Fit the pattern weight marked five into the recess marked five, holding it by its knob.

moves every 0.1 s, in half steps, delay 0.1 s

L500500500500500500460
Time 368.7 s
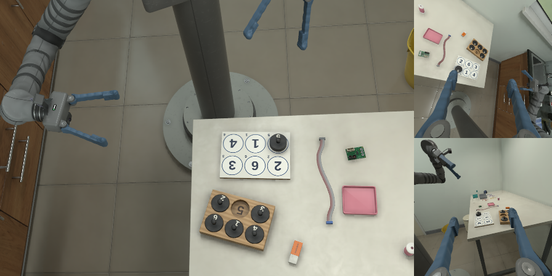C564 R403795407598507484484497401124e339820495 L508759430465573442410457500124e596759492

L501514496499502498460
L503538488497506497460
L506570479492514492500
L511598470487520488500
L512616464484528483460
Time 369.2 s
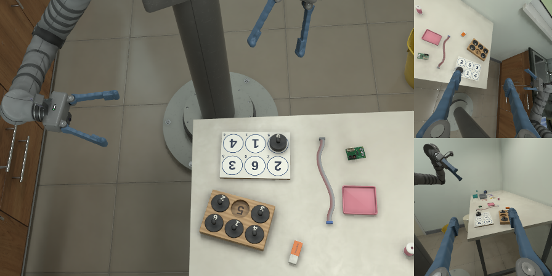C564 R403795406598507484484497401124e339820495 L509766428464573441409459505095e597762494

L513624462481532480460
L513624462479536478471
L510622463477538477500
L510622463475538476500
L510622463475538476500
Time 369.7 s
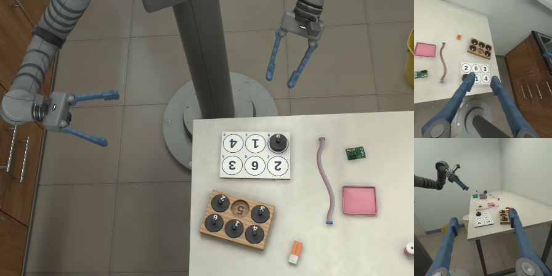C564 R403795407598507484484497401124e339820495 L511790420460570441408475531040e598775505

L508626463477538477500
L505632460477536477500
L501632461481532480500
L496626463483526485500
L492608471489518489500
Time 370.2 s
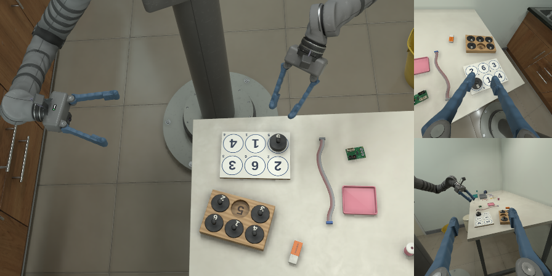C564 R403795407598507484484497401124e339820495 L512816413456568441418495556040e596785512

L490588476
L492560485
hold
hold
hold
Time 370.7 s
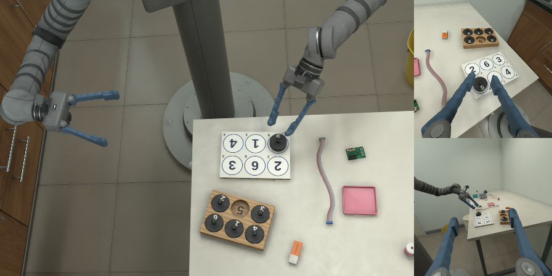C564 R403795407598507484484497401124e339820495 L511831409455567441421500561040e592793512

hold
L498516493
L493532488
L490552483
L488558482
L490556485
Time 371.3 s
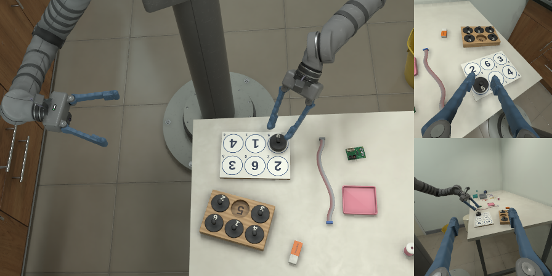C564 R403795406598507484484497401124e339820495 L510835407455567441421500561040e591795511

L491546487
L494528492
hold
hold
hold
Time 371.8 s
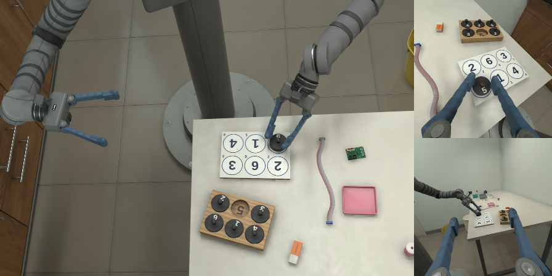C564 R403795406598507484484497401124e339820495 L508843405455567441421500561040e588800510

hold
L500500500500500500460
hold
hold
hold
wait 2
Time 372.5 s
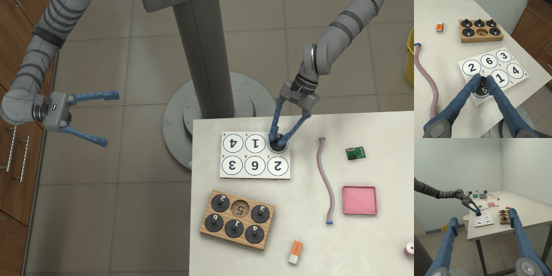C564 R403795406598507484484497401124e339820495 L508843405455567441421500561013e588800510

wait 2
L500478500
L499456498
L492426485
L482414468500502500500
L463426438500506500500
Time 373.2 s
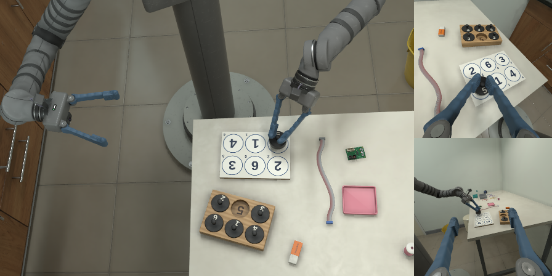C564 R403795407598507484484497401124e339820495 L508836404455567441421500561013e588798509

L446452412500510500500
L432478394500512500500
L428490386499512502500
L426494386498514501500
L429496384498514499500
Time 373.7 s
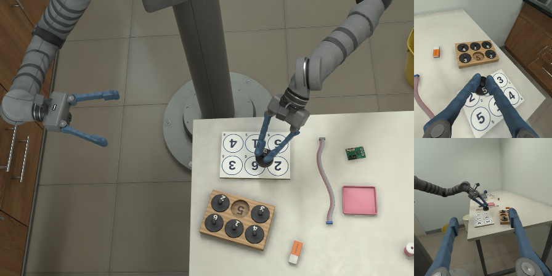C564 R403795406598507484484497401124e339820495 L496829385451567445425499567013e580797489

L429498384498512499500
L430500387498510499500
L436506397
L446514412498504499500
L464526442
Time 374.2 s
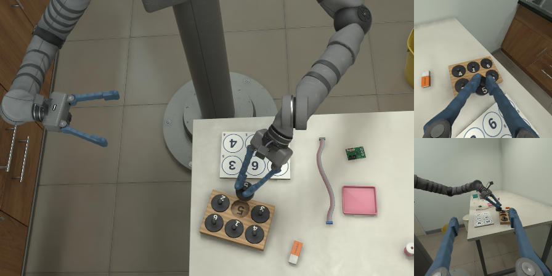C564 R403795406598507484484497401124e339820495 L482829362446567449431500573013e563794467

L482532468
L495528488
L501518498
hold
hold
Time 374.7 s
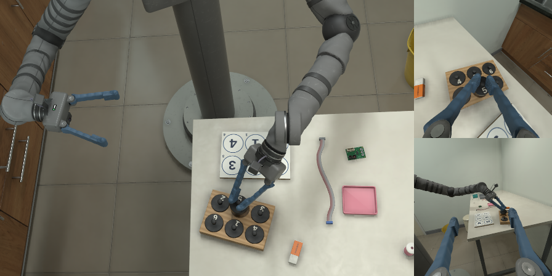C564 R403795406598507484484497401124e339820495 L479834356446567449432500573013e555795462

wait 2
L502502501
L502508501
L502512501
L502514501
L502514501
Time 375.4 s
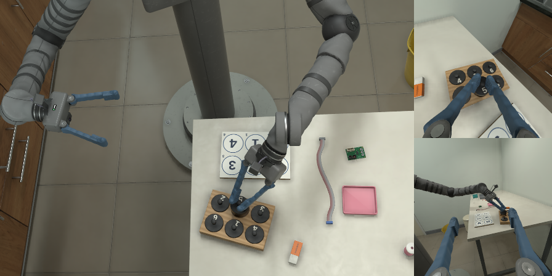C564 R403795406598507484484497401124e339820495 L479835357446567449431500573013e555796463

L502514501
L500514500
L500514500
L500514500
L500514500
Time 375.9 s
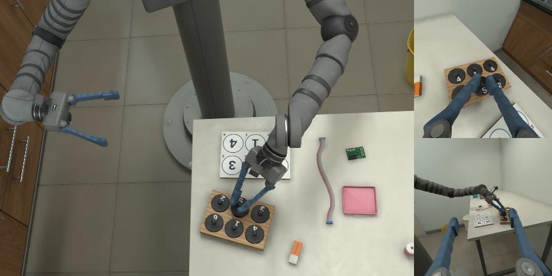C564 R403795406598507484484497401124e339820495 L479838356446567449432500573013e554797463

L500512500
L500512500
L500514500
L500514500
L500514500
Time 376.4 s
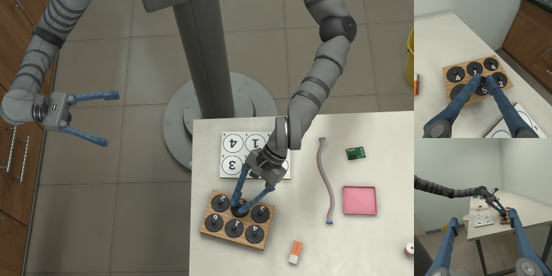C564 R403795406598507484484497401124e339820495 L479842356446567449432500573013e553798464

L500512500
hold
L502504501
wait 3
L500502500500500500527
hold
hold
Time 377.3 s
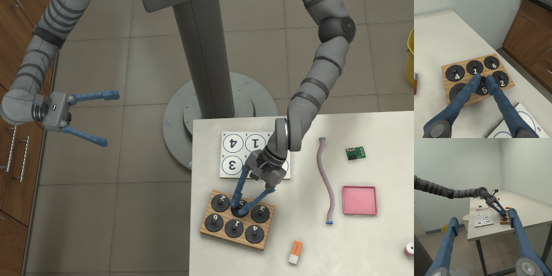C564 R403795407598507484484497401124e339820495 L479843356446567449432500573013e553799464

hold
hold
hold
L500496500
L501476502
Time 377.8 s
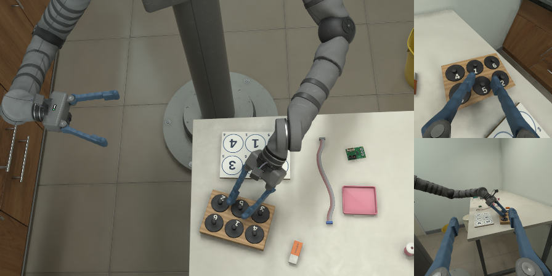C564 R403795406598507484484497401124e339820495 L479844356446567449431500573040e553799464

L505452504
L513420512
L523400521
L534390533
L541394539
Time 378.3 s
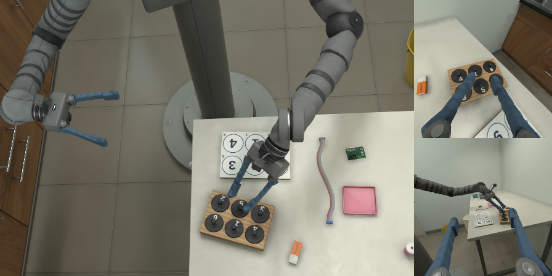C564 R403795406598507484484497401124e339820495 L482831359446567449431500573040e557795464

L539408538
L533426530
L519454520
hold
hold
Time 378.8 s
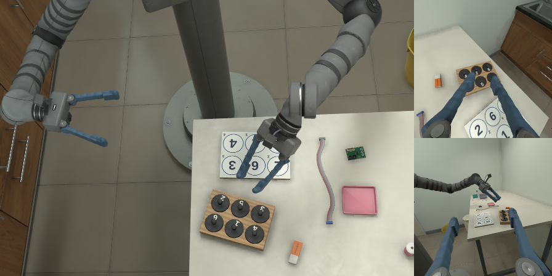C564 R403795407598507484484497401124e339820495 L488815365446567449431501573040e568787467

hold
hold
hold
hold
hold
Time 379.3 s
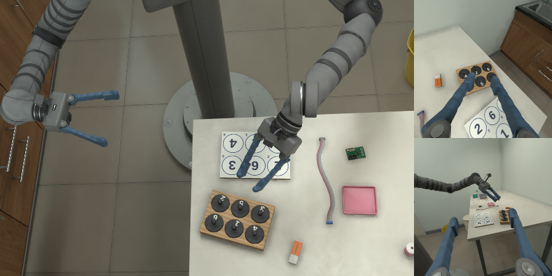C564 R403795407598507484484497401124e339820495 L488815365446567449431500573040e568787467

hold
hold
hold
hold
hold
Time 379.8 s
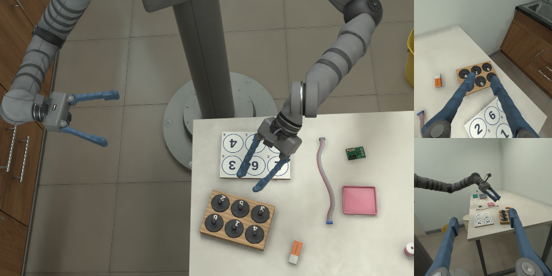C564 R403795407598507484484497401124e339820495 L488815365446567449432500573040e568787467

done
